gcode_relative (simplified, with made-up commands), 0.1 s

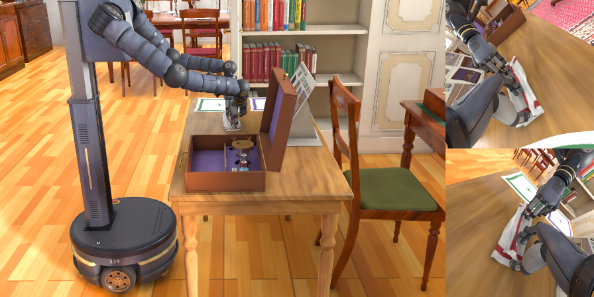R 567 -29 25, 0 0 -100, -6 100 0, 45, tips 15 17 125, 23 77 125, 6 77 125, -10 40 66, -21 39 60. L 541 128 25, 0 0 -100, -7 100 0, 45, tips 15 -17 124, 24 -77 126, 6 -77 125, -10 -40 66, -22 -39 60. Base. Camera 500 -2034 742, 0 92 -39, 100 -1 -2

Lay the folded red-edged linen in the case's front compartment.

T1 G91 G1 X-0.2 Y-0.3 Z-1.7 A0.0 B0.0 C0.0 S45.2
T2 G91 G1 X-0.2 Y0.1 Z-1.3 A0.0 B0.0 C0.0 S44.9
